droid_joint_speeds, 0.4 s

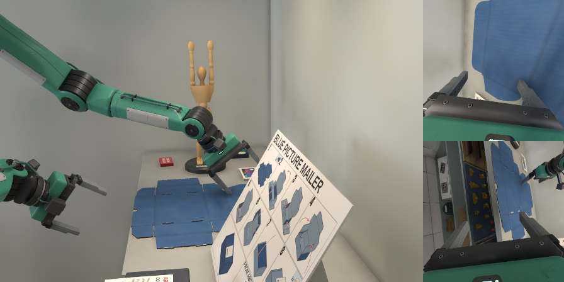R joints 24 31 -88 111 -29 -56 2, 414 5 826, 72 41 -56, 61 2 79, 110. L joints 45 13 -48 49 21 -46 -57, 823 191 822, 60 0 -80, -80 1 -60, 109. Torso joints 779. Base. Camera 625 -1089 1266, 8 96 -25, 100 -9 -3

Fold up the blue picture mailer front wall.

[0.00, 0.00, 0.00, 0.00, 0.00, 0.00, 0.00, 0.00, 0.10, -0.09, 0.02, -0.15, 0.35, -0.50, -0.25, 0.00, 0.000, 0.000, 0.000, 0.000]
